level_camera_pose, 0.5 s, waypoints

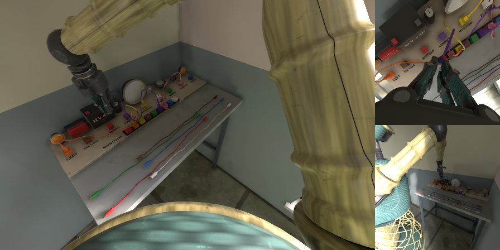R -311 392 463, 2 99 15, 100 -1 -7, 11. Base. Camera 567, 0 74 68, 100 0 0
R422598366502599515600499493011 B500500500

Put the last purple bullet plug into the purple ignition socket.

R425603382497589546600499508000
